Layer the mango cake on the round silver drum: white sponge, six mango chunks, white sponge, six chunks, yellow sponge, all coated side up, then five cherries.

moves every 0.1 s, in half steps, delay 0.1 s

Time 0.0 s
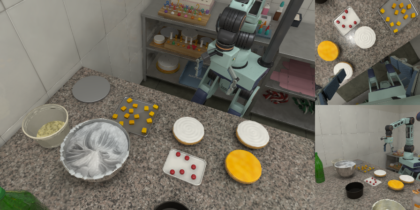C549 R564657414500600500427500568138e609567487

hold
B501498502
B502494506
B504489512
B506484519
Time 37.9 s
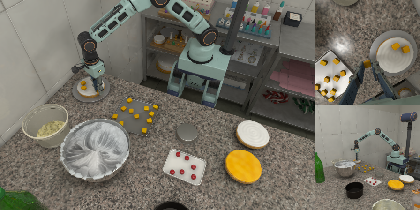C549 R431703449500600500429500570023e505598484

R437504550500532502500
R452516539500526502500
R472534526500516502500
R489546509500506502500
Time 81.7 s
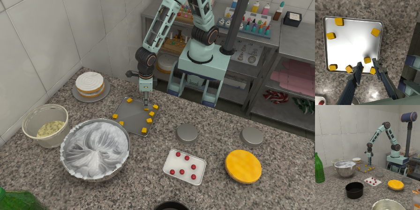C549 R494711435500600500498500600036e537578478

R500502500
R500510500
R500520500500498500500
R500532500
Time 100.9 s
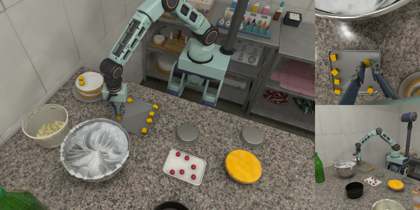C549 R462709413500600500400500506019e512597472

R481492521500504500500
R464486540500506500500
R449482555500508500500
R438478568500512500500
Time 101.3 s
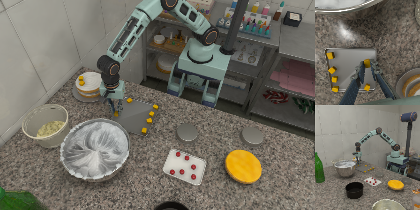C549 R458708418500600500400500509019e511597474

R433476576500512500500
R427472581500512500500
R427474581500512500500
R427474581500514500500
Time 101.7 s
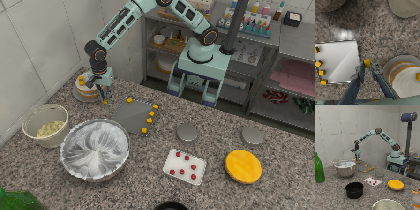C549 R443702434500600500402500517019e507597482

R431476578500512500500e472516538
R433478576500512500500
R436486570500512500500
R449502555500510500500
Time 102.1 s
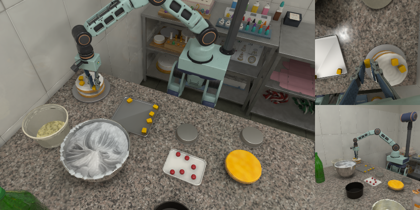C549 R427697451500600500404500527019e501600490

R464520538
R481532521502502502500
R493536508502502502500
R498526500
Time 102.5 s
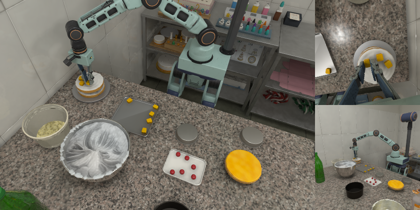C549 R419700460501600500405501531019e496605493

R500514500
R502506500
hold
R500500500
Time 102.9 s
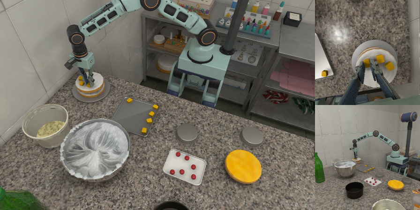C549 R419704460500600500405500532019e495607493

hold
R500500500500500500510
hold
hold
hold
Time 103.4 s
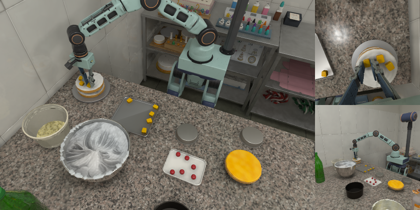C549 R419704460500600500405500532026e495607493

R500498500
R500486500
R500472500
R510458497500502500500
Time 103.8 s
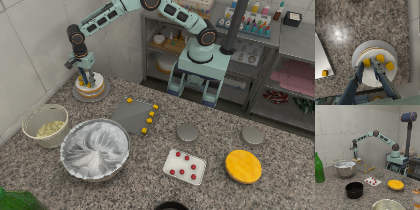C549 R419703460500600500405500532029e496606493

R522452495500504500500
R545466489500506500500
R565488484500510500500
R585512479500512500500
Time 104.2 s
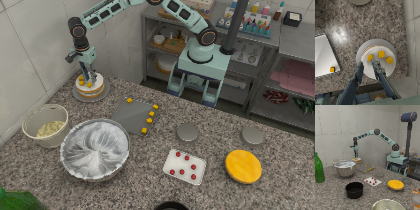C549 R424694459500600500406500535029e501599493

R597526476500514498504
R603534474500516498500
R603534474500516498500
R603534476500516498500
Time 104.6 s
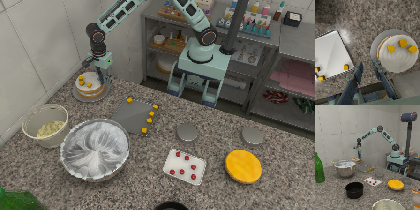C549 R444699454500600500410500544033e512588492

R597534476500514500500
R581536479500512500500
R561532484500510498500
R538526492
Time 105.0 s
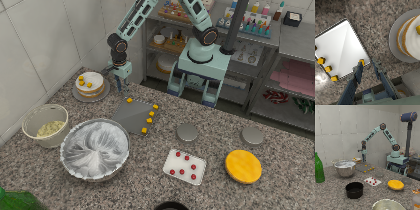C549 R465707449499600500416499554033e522582489

R520518495500502498500
R508508500
R502502500
hold
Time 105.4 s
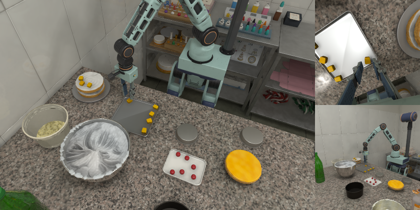C549 R471711448500600500417500556033e523582487

hold
R500510500500502500503
R500520500e486510501
R500534500500502500500
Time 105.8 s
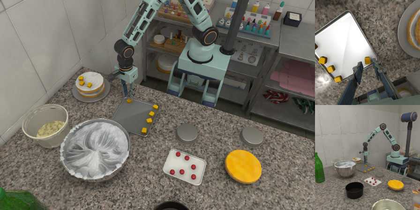C549 R471712448500600500418500557035e522582487

R500540502
R502532502
R502520502
R500510500
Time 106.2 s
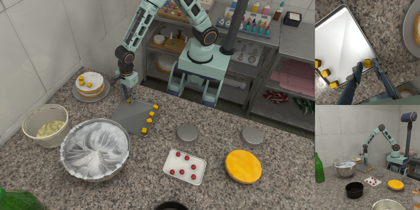C549 R471719448500600500418500557036e518586486

R500504500
hold
R500500500500500500482
R500500500
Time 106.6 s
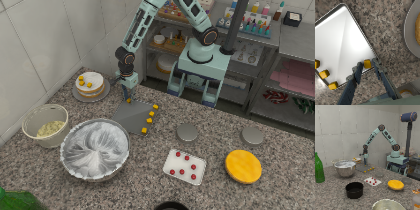C549 R471720448500600500418500558036e518586485

hold
hold
R500498500
R500488500
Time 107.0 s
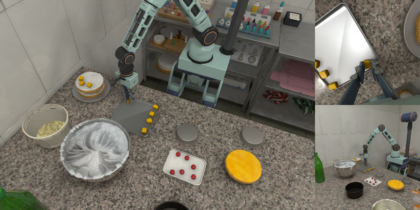C549 R471720448500600500418500557019e518586485

R498476500
R492462502
R486452505
R486460507
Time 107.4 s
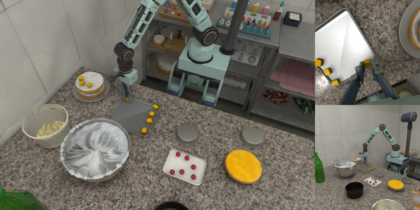C549 R470714449500600500418500558019e520584487

R486474505
R492488502
hold
hold
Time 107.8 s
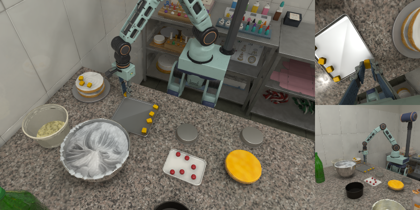C549 R468709450500600500418500557019e522582489

hold
R484496507500502500500
R465488516
R441478526500504500500
R420470535500506500500
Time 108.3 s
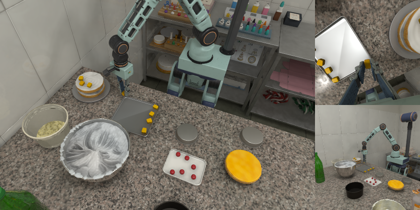C549 R464708451500600500419500558019e520583490

R408466542500506500500
R402466544500506500500
R404466540500506500500
R406468540500506502500
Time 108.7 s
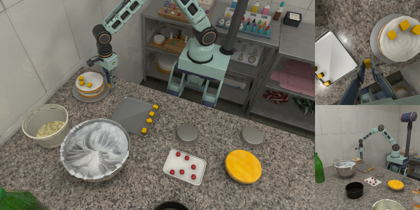C549 R445700459501600500421501562019e513587493

R420484535
R443506525500502502500
R469526514
R486538505500502502500
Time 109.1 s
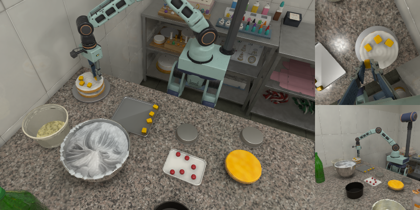C549 R428697467501600500423501564019e504595495

R496534500
R500520500
R502508500
hold
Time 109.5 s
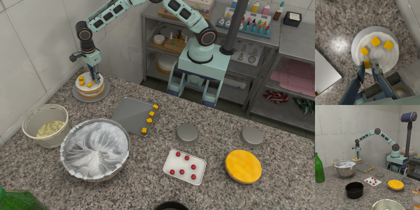C549 R426704467500600500424500565019e502598494

hold
R500500500500500500509
hold
hold
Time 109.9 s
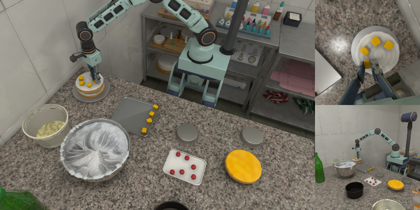C549 R426704467500600500424500565022e502598494

hold
hold
R500488500
R500474500
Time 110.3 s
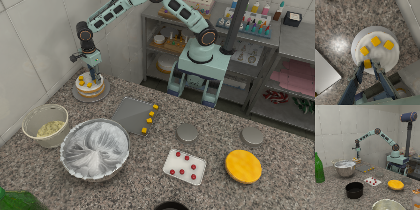C549 R426704467500600500424500565028e502598494

R506460496500504500500
R515454491500508500500
R529458482500514500500
R543472477502522498500
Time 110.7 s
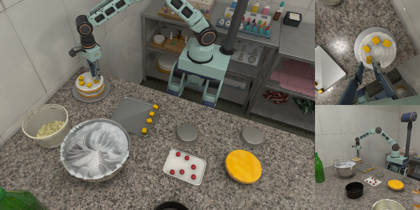C549 R428695466499600500427500568028e505595494

R554492471502530500500
R566508462500536500508
R572514460500538500500e537474486
R570516462500538500500
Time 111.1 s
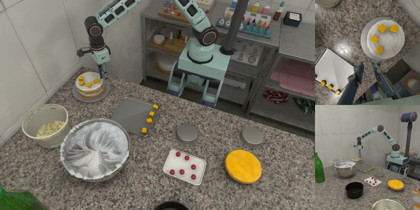C549 R441694459499600500445500584031e513588491

R570518462500538500500
R572516460500538498500
R572516460500538498500
R570516462500538500500
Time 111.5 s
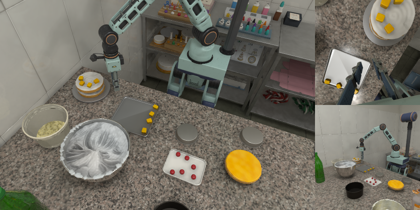C549 R457698450500600500472500596036e522583487

R570518460500538500500
R572518462500538500500
R572516462500538498500
R570516462500538498500
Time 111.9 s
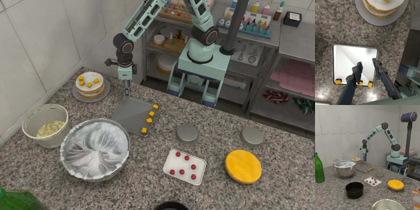C549 R473702442499600500500500600036e530580483

R570516460500538500500
R570516460500538500500
R570518462500538500500
R564520464500536500500
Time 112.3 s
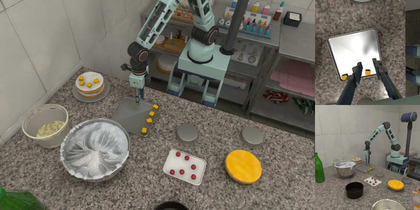C549 R489705433500600500529500596036e537578478

R552520471500530500500
R541520477500522498500
R525518486500512498500
R512514493500506500500
